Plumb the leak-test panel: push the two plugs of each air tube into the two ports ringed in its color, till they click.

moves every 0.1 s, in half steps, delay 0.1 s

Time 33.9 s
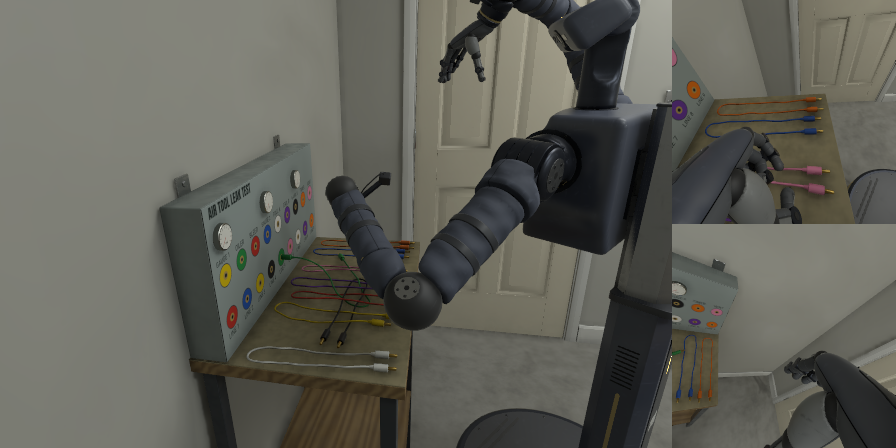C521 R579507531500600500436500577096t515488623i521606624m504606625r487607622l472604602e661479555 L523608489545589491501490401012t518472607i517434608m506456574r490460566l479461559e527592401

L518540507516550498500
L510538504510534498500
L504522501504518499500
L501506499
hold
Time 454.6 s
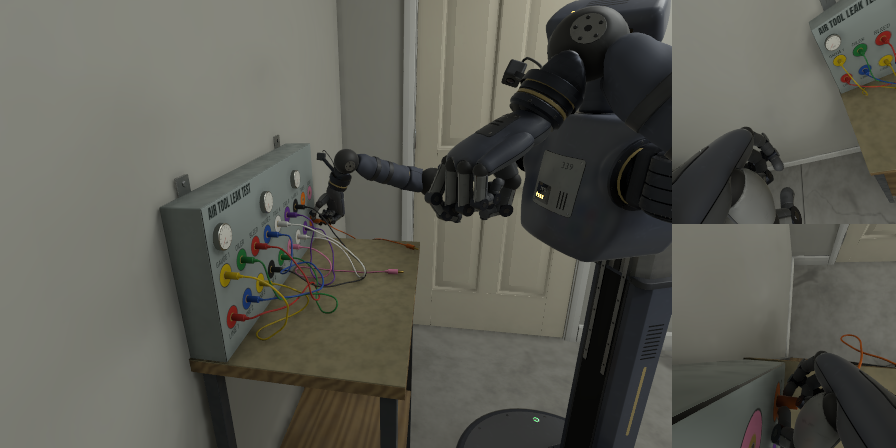C521 R476609551430563466532570564008t517531606i518565608m506543572r490540562l478539557e573587572 L538545367500600500599500515011t518472606i517434608m506457574r490460566l478461559e609541321

R541474509501492499500t501497500i500502500m500500503r500500504l500500502
R565468510503482497500i500500501e547466546
R586460506507470496500t499501500
R603456497513458496500i500499500
R604460485514448497500e584450548
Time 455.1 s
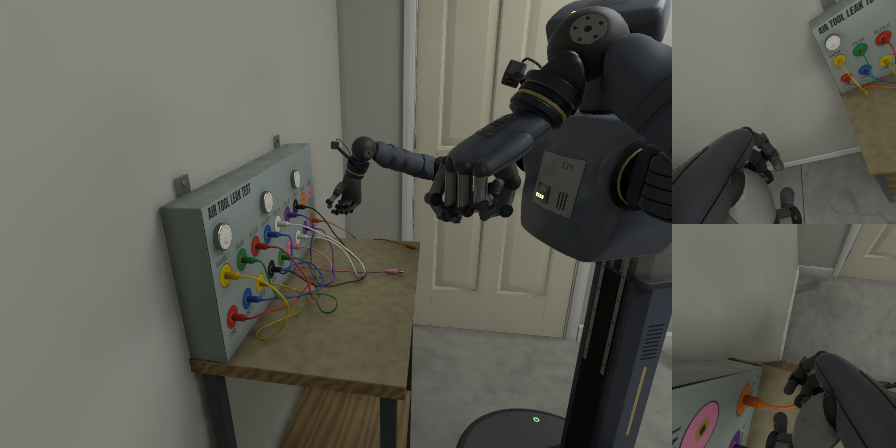C521 R496599552440567456519565573012t518528607i518566608m506543574r490540566l478539559e589576585 L538545367500600500599500515011t518472606i517434608m506457574r490460566l478461559e608541321

R599464476514444497500e574480527
R590472476516440496500e561512509
R583480478518434498500e555534498
R572490481517432503500e548538491
R561496481517432505500
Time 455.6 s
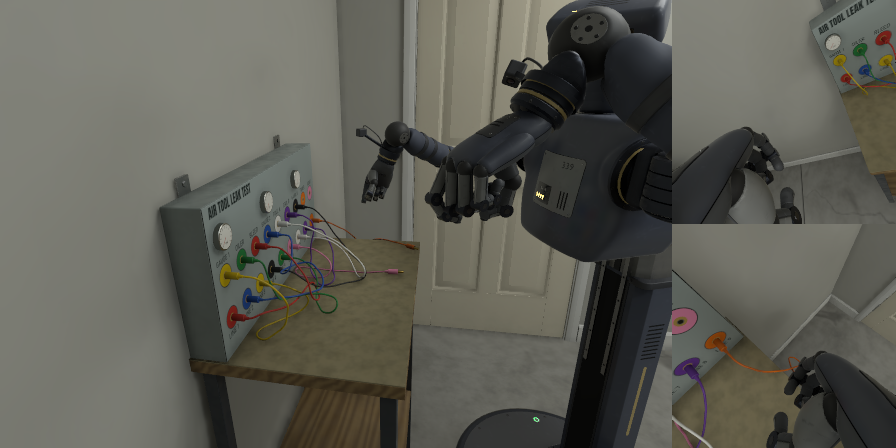C521 R521593545471575441473553581011t517528607i517566608m507543574r490540566l478539559e605579588 L538545367500600500599500515011t518472606i517434608m506457574r490460566l478461559e608541321

R549498484518434507500
R542502485517434508500
R535508487514432511500
R532512487513432513500
R528512488511434514500
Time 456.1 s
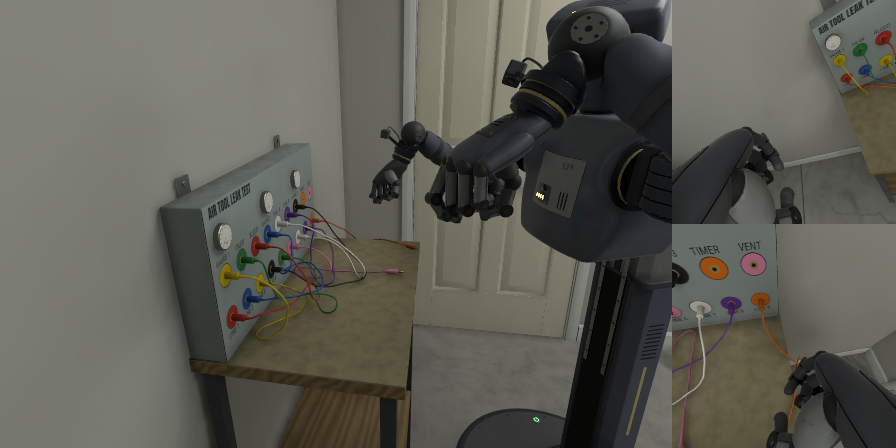C521 R533594542501583444425537554011t517528607i517566608m507543574r490540566l478539559e615588584 L538545367500600500599500515011t518472606i517434608m506457574r490460566l478461559e608541322

R522514488510434515500
R520516488506432517500
R518518490504432518500
R518520490504434518500
R517522488502434518500
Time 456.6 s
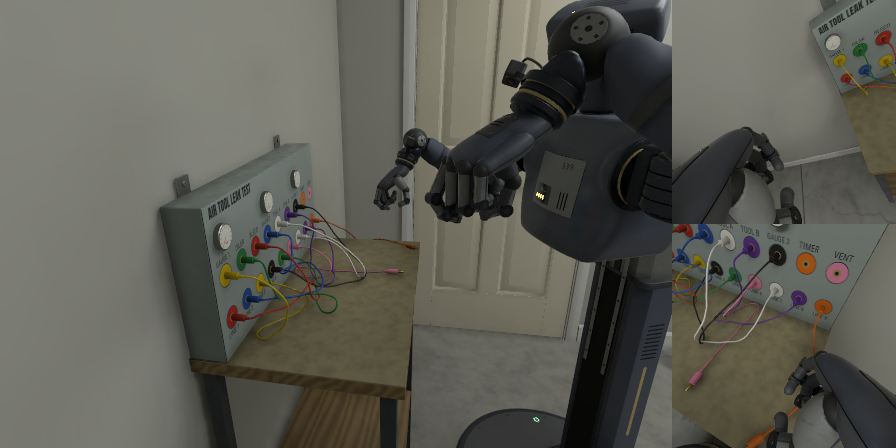C521 R540599539519588456402521499011t517528607i517566608m507543574r490540566l478539559e621593580 L538545367500600500599500515011t518472606i517434608m506457574r490460566l478461559e608541322

R517526488499432518500
R515532490496434518500
R515540490493436516500
R515548490492438514500
R513550493493452513500
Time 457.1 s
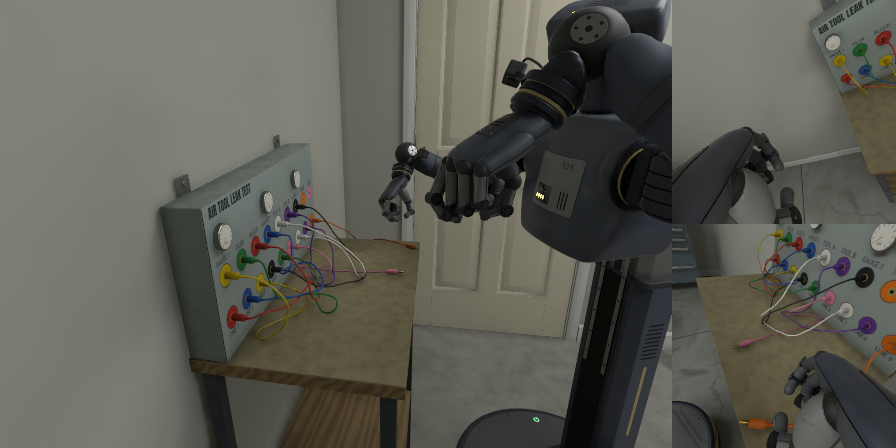C521 R544609536529590467419504442011t517528607i517566608m507543574r490540566l478539559e621596578 L538545367500600500599500515011t518472606i517434608m506457574r490460566l478461559e608541322

R508548497496472507500
R504532499499486504500
R501514499
R500502500500500500500
hold
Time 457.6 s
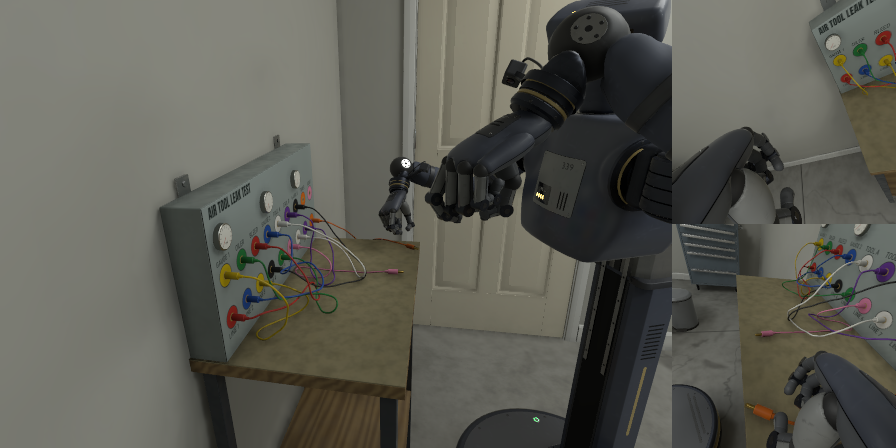C521 R546616536530590469428500431011t517528607i517566608m507543574r490540566l478539559e621598576 L538545367500600500599500515011t518472606i517434608m506457574r490460566l478461559e608541322

hold
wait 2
Re493522482
Re484546459
Re478552451
Re477546455
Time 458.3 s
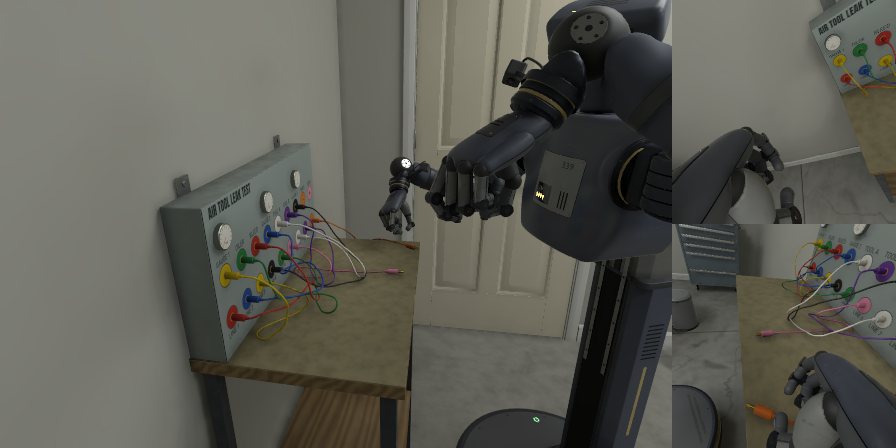C521 R546616536530590469428500431011t517528607i517566608m507543574r490540566l478539559e619606569 L538545367500600500599500515011t518472606i517434608m506457574r490460566l478461559e609541321

Re483528472
hold
hold
R507510496
R511520491e523496503
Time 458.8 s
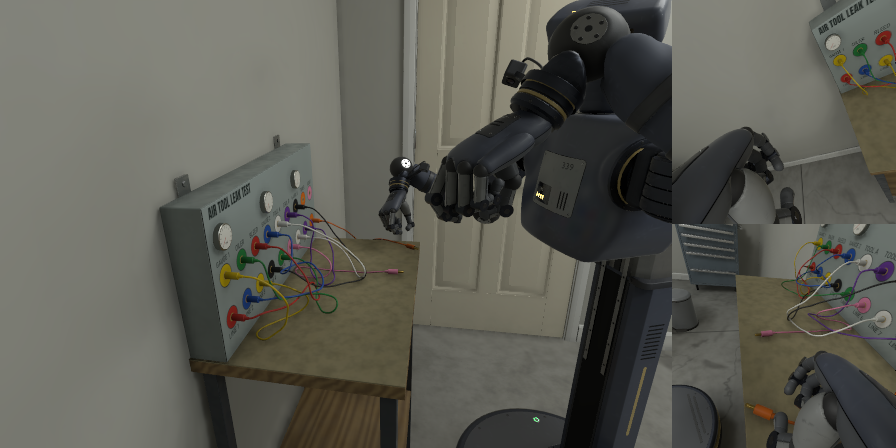C521 R546617536530590469428500431011t517528607i517566608m507543574r490540566l478539559e617610565 L538545367500600500599500515011t518472606i517434608m506457574r490460566l478461559e608541321

R513532487e533490509
R514538489501500501500e531496500
R511536491
R506530494
R503522497
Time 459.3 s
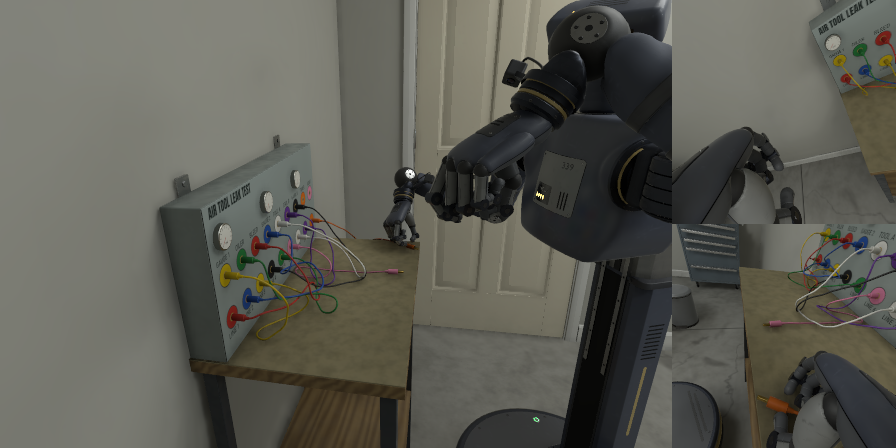C521 R549626533529590469428500431011t517528607i517566608m507543574r490540566l478539559e624610564 L538545367500600500599500515011t518472606i517434608m506457574r490460566l478461559e608541322

R500516500
R500508500
hold
hold
Rt500503500i501496500
Rt500504500i501495500
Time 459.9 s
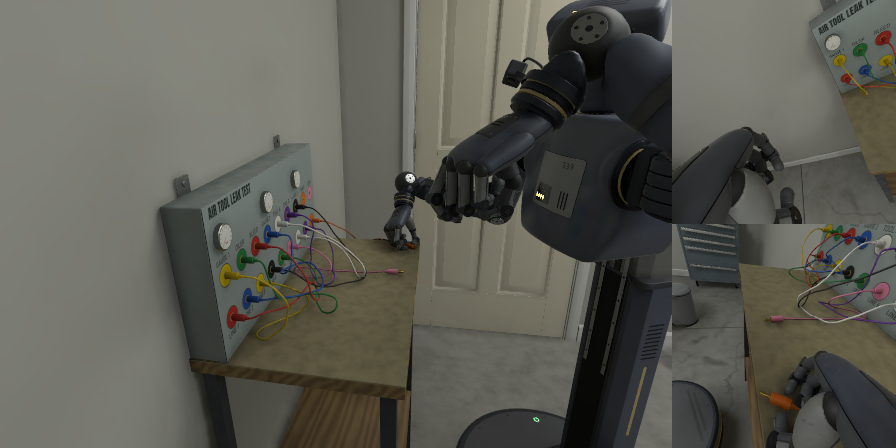C521 R549628533529591469428500431011t518528606i518565608m507543574r490540566l478539559e625610564 L538545367500600500599500515011t518472606i517434608m506457574r490460566l478461559e608541321

hold
R500502500t500503500i500495500
Ri500495500
Rt499502500i500495500
Rt499498500i500499500
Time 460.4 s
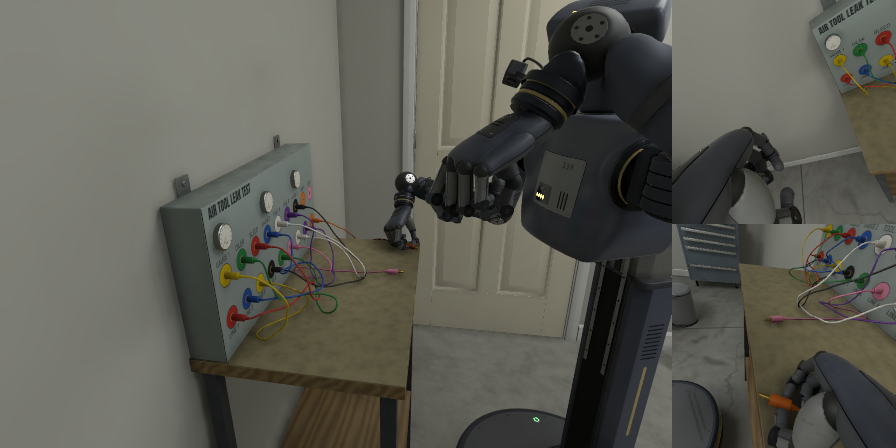C521 R549628533529591469428500431003t518532606i518558608m507543574r490540566l478539559e625610564 L538545367500600500599500515011t518472606i517434608m506457574r490460566l478461559e608541321

Rt501508496i502492495m500500498r500500499l501500499
Rt502518490i504484489m500500497r500500497l501500497
Rt503525485i505479484m500500497
R500498500t502521489i504481488m500500497r500500497
R500486500t501516492i503484491m500500497r500500497l501501497
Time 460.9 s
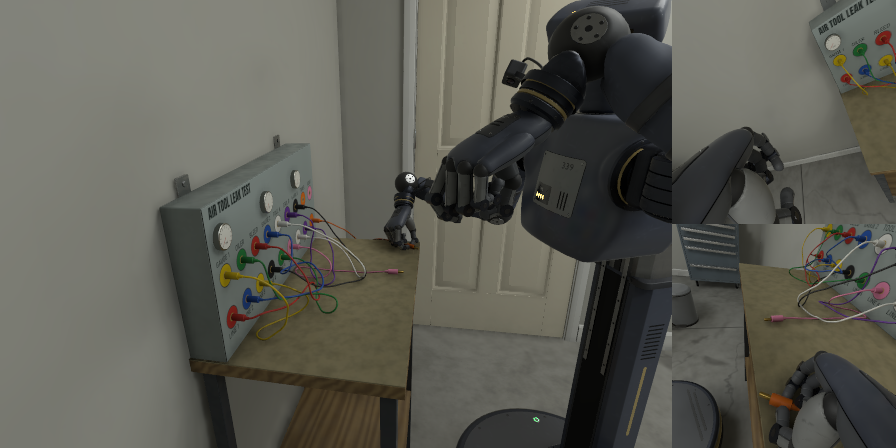C521 R549628533529591469428500431000t518535605i519557607m507543571r490540563l479539557e625610564 L538545367500600500599500515011t518472606i517434608m506457574r490460566l478461559e608541321

R500470500501502499500t501512494i503488494m500500497
R497448500503506497500t501510494i502489494m500500497r500500497
R492430500504514496500m500500497r500501497l500500498
R480410500507530490500
R470398502508546483500m500500497r500501497l500500498e457452550
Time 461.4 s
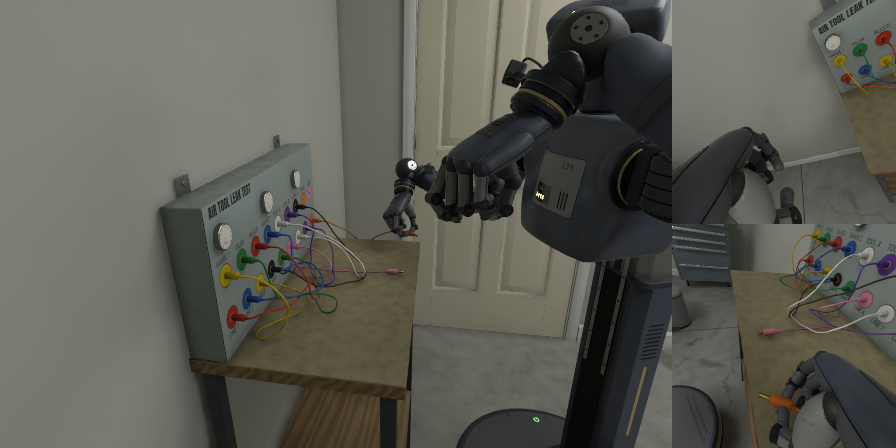C521 R547612533529590469420506441001t518534606i519557607m507543566r490541559l479540553e619606569 L538545367500600500599500515011t518472606i517434608m506457574r490460566l478461559e608541322

R463408500508556480500t501512494i503488493m500500497l500501498e457434561
R459428499507560476500t501515492i503486491r500501498e457436556
R459446499504562473500t502517490i504483489m500501498
R458456498503564475500t502520488i504482487r500501499l500501500
R456466499500564475500t503522486i505480485r500501499
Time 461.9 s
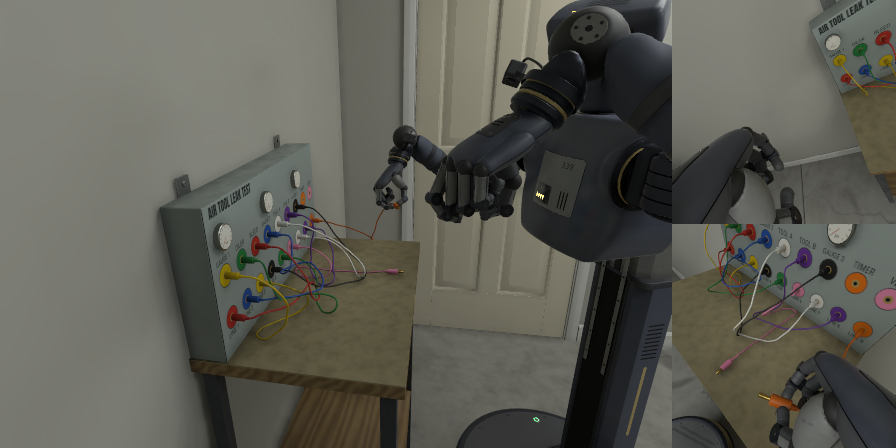C521 R536593532529586458404528493001t518535606i519557607m507544563r490542556l478541551e606589583 L538545367500600500599500515011t518472606i517434608m506457574r490460566l478461559e608541321

R456470499495564476500t503524484i505478483m500501500l500501500
R458474498493564476500
R458478498490564476500
R458482498486564478500
R455484498484564479500
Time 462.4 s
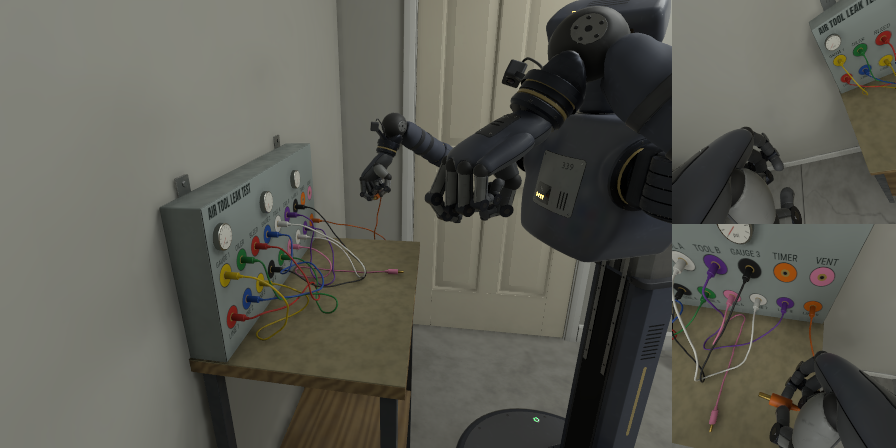C521 R524586531516577438425551543001t518535606i519557607m507545563r490543556l478542551e596573588 L538545367500600500599500515011t518472606i517434608m506457574r490460566l478461559e608541321

R455488498483564480500
R456490496481564482500
R455496495479564485500
R452500495477564489500
R450506494477564492500
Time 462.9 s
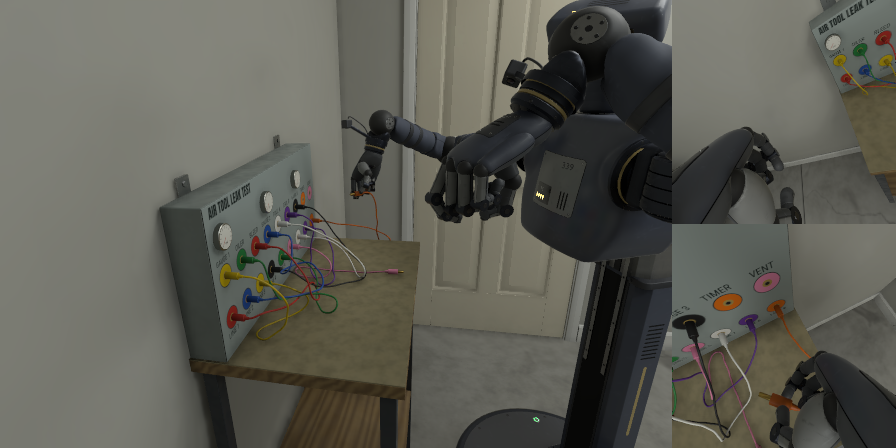C521 R510584529485563424468570564001t518535606i519557607m507545563r490543556l478542551e589566588 L538545367500600500599500515011t518472606i517434608m506457574r490460566l478461559e608541321

R449510495476564493500t503522485i505479484
R445514496473564496500t502518489i504482488m500500499r499501499e473548473
R438516498475562500500t501514492i503485491l500500499e467558465
R431514499479554502500t501511494i503488493
R429512504484544502500
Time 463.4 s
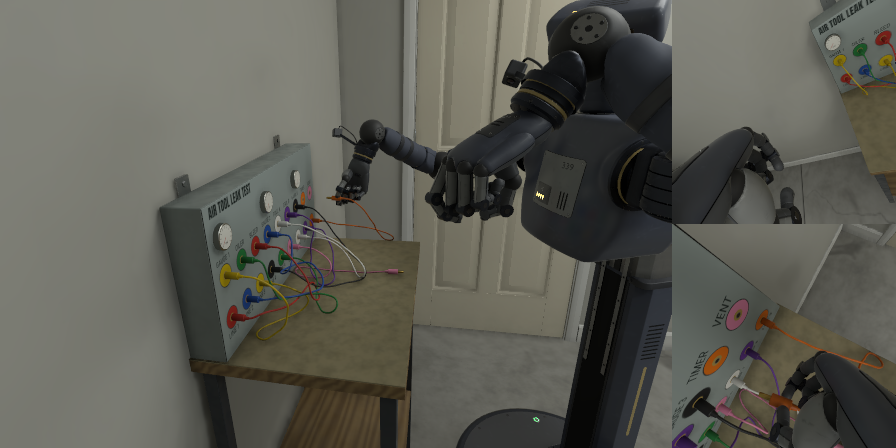C521 R492587529444547432506584553001t518535606i518557608m507545562r490543555l478542550e580579581 L538545367500600500599500515011t518472606i517434608m506457574r490460566l478461559e608541322

R444506506490526502500
R462502505496512501500t501514492i503485491r500500501l501500501
R482498504499504501500i503486491
Rt501510495i502489494
hold
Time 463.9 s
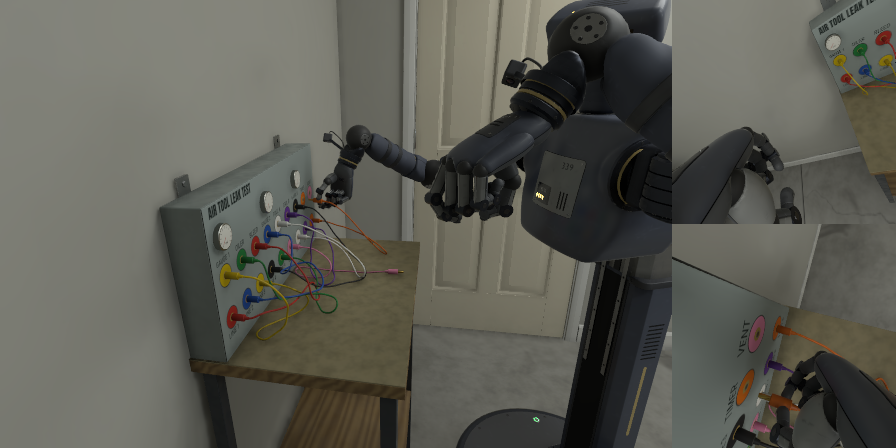C521 R482587530435544437512587548001t518535606i518557608m507545562r490543556l478542551e575581576 L538545367500600500599500515011t518472606i517434608m506457574r490460566l478461559e608541322

hold
R500500500t501511494
hold
R497500503500500497500t501512494i502488493m500500501
R493500507498500493500
R487500507498498493500i501487492
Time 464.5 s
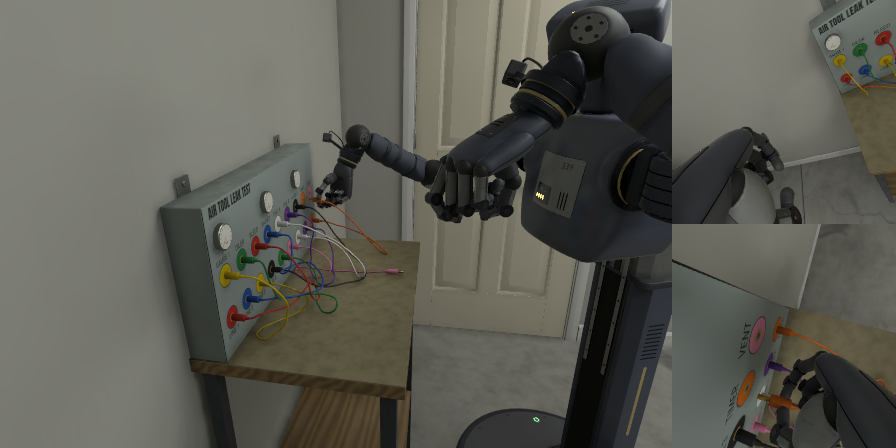C521 R481587531436545437513587548001t516534606i526555607m507545563r490543556l478542551e573581576 L538545367500600500599500515011t518472606i517434608m506457574r490460566l478461559e608541322

R487500504t503512493i495489493
R489500503500500497500t505512493
R492500503
hold
R499500501
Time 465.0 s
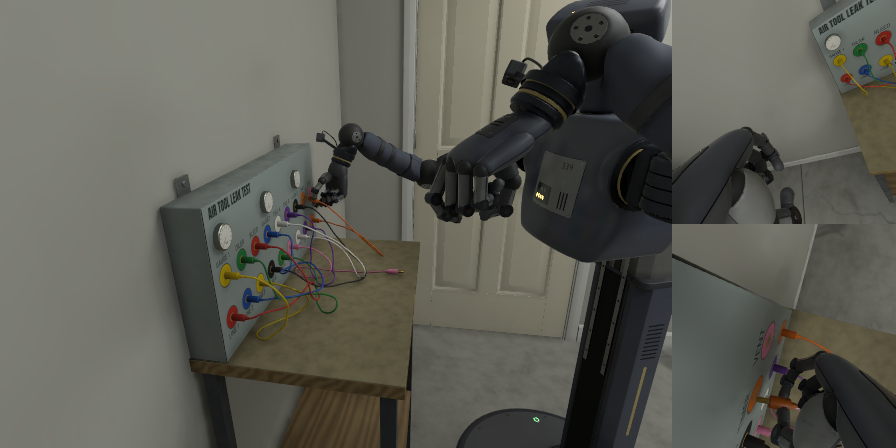C521 R479588532438546436515586548001t517534606i523556608m507545563r490543556l478542551e571581574 L538545367500600500599500515011t518472606i517434608m506457574r490460566l478461559e608541322

hold
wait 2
R500506494498512490500t504513492
R500510489497524483500
R498506490497518489500
hold
